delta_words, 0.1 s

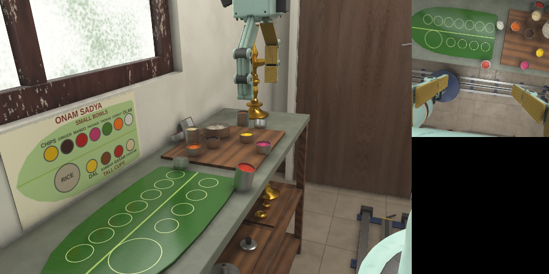R 116 170 766, 0 100 0, 45 0 89, 176. Base. Camera 456, -2 34 94, 100 5 0

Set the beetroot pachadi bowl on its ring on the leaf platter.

hold
